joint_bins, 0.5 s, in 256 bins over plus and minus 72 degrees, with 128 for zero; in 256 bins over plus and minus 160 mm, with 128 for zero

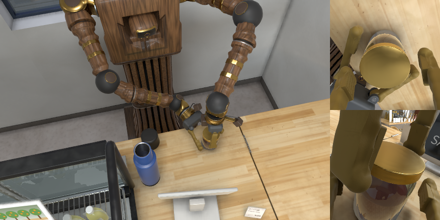R joints 66 -7 65 66 152 -56 -60, 566 176 959, 88 46 -12, 46 -89 -1, 100. L joints 107 20 47 74 -61 -61 -59, 563 175 1004, -1 0 -100, 99 -17 0, 88. Torso joints 513. Camera 1010 -47 1929, -54 6 -84, 20 98 -5

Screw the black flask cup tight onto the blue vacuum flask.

131 137 127 151 129 116 122 255 138 126 127 129 136 123 152 236 128
